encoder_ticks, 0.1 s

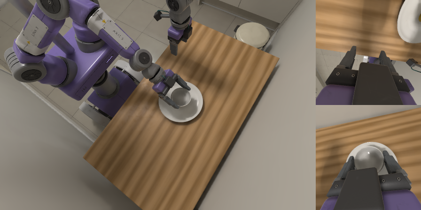R joints -66 71 -54 94 -51 -1 95, 608 86 78, 79 3 -62, 3 -100 0, 84. L joints 7 26 3 92 -24 62 7, 479 270 121, 0 0 -100, 0 -100 0, 70. Torso joints 86. Camera 717 -122 705, -26 19 -95, 81 57 -11
1296,2855,1436,3115,1462,2034,3128,84,2133,2345,2080,3097,1774,2758,2123,70,86

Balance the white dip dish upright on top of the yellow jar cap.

1292,2864,1431,3116,1468,2028,3132,74,2133,2344,2080,3098,1774,2757,2123,70,86
